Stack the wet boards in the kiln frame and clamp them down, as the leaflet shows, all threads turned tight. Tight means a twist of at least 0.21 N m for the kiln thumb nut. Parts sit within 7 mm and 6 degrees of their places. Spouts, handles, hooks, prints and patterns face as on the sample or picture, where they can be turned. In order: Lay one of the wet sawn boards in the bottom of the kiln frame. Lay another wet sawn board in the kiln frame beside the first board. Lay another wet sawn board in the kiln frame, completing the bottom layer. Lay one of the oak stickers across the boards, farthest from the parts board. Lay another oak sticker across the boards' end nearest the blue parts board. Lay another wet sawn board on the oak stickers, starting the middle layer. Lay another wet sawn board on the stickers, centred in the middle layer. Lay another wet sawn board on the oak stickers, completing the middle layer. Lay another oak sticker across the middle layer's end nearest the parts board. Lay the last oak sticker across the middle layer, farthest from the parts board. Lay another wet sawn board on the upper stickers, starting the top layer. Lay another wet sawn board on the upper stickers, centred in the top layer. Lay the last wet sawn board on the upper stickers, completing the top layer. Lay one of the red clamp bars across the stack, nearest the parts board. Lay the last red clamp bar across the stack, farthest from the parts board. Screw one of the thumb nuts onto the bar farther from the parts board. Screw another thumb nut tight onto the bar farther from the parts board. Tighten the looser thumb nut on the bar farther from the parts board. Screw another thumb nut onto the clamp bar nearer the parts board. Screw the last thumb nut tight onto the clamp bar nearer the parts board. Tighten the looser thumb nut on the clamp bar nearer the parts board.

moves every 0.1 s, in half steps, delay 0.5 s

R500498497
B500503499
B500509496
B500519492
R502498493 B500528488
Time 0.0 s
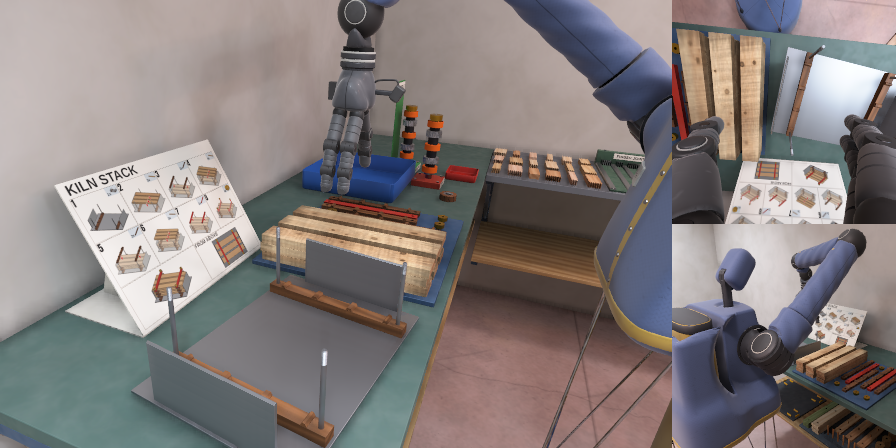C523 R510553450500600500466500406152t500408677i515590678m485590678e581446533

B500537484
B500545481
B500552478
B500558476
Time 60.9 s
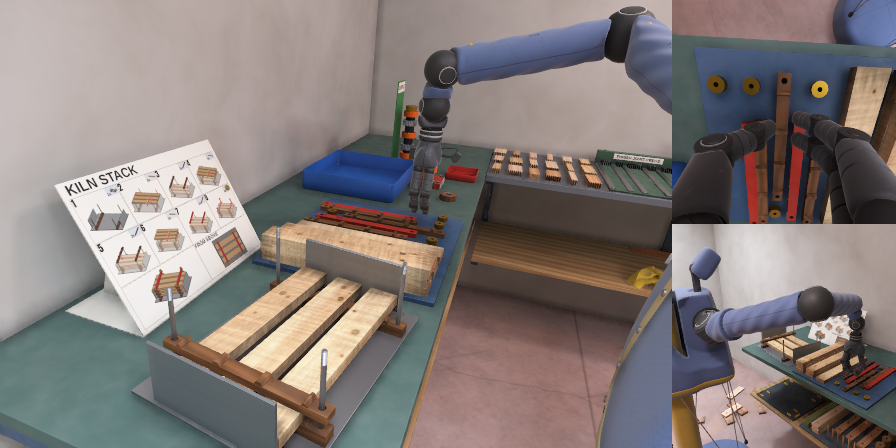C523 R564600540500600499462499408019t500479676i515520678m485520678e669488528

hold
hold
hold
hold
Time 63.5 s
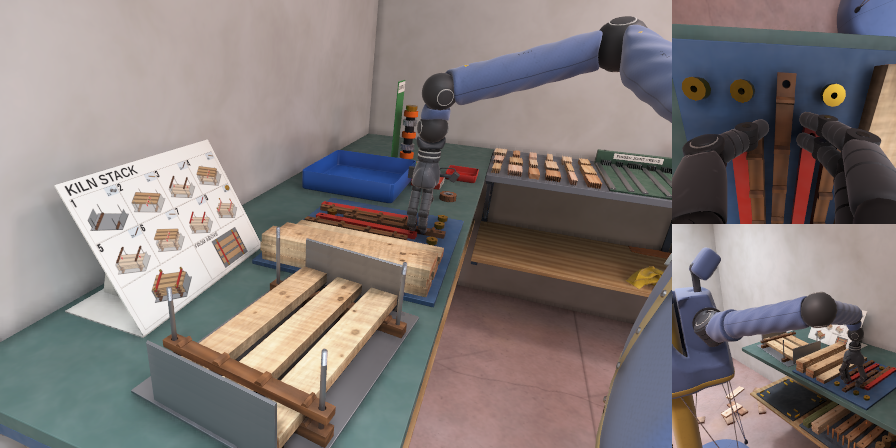C523 R564614540500600499462499408039t500468676i515530678m485530678e667493530

Rm500502501
hold
Rm500501501
hold
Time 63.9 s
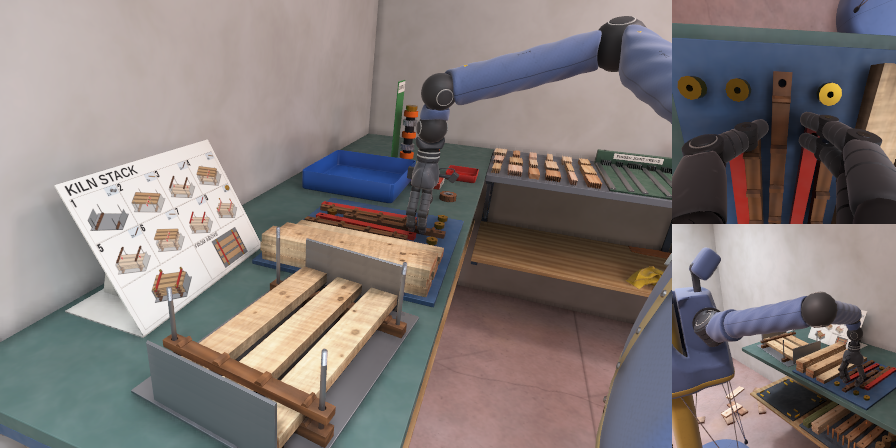C523 R563614538500600499462499408041t500468676i515530678m485531677e666493530

hold
Rm500500501
hold
Rm500499501
Rm500499500
hold
Rt500504500i500496500m500495499
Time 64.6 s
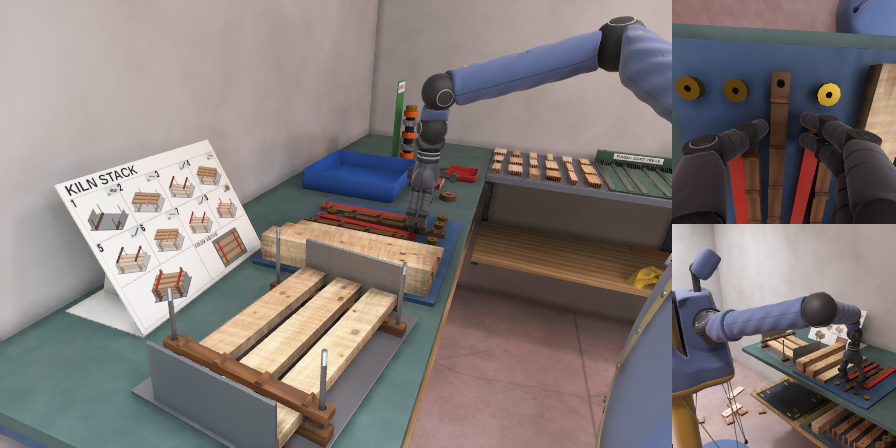C523 R563614538500600499462499408041t500468676i515530678m485532679e666493530

R501496502i500495500
R503496503t500501500i500499500m500499499
R504496505t500505499i500496499m500495499
R503496503t500502500i500499500m500498500
R501500502t500506499i500494499m500495499
R502504499t500512496i500490497m500491497
R500508497t500499500i500501500m500501500
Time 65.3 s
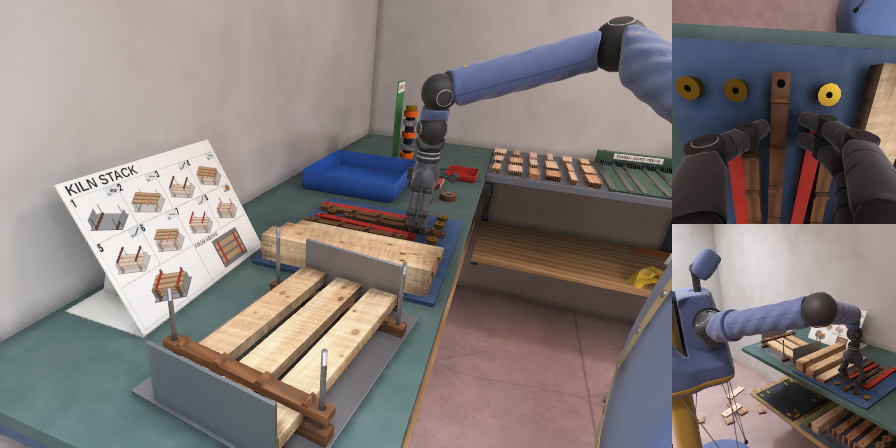C523 R563614539500600499462499408035t500470676i515528678m485528678e666493530

R500510497t500496501m500503501
R500508497t500492503i500506502
R500504497t500501502i500498501m500498501
R500500497t500509501i500491501m500491501
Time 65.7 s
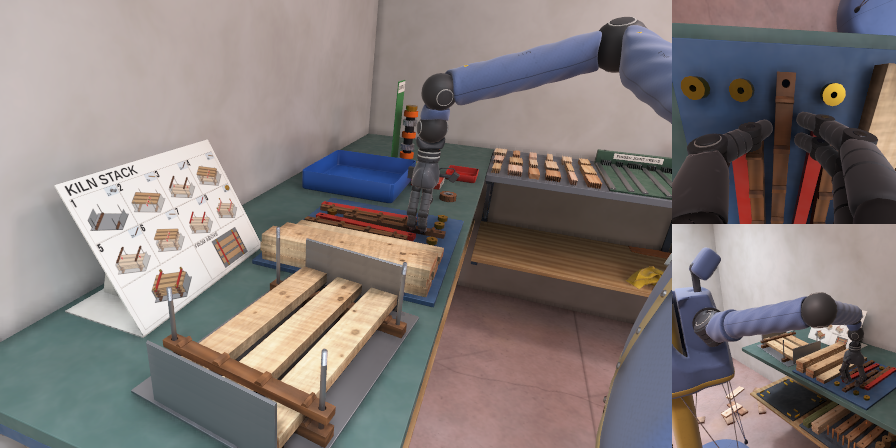C523 R564615540500600499462499408027t500475676i515524678m485524677e667494530

R500502497t500505499i500496499m500496499e501516504
Rt500513495i500490497m500490497
Rt500520491i500486494m500486494
Rt500521491i500485494m500485494
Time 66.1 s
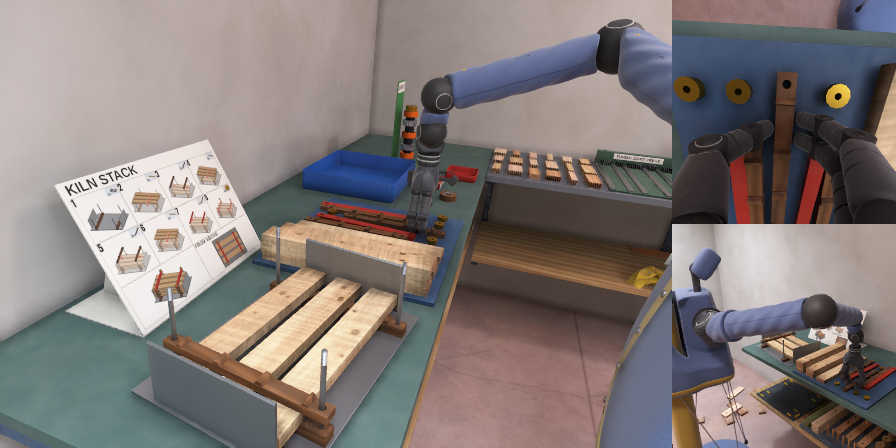C523 R564617540500600499462499408029t500474676i515525678m485525678e666495530

Ri500484494m500484494
hold
R500496494
R500490494
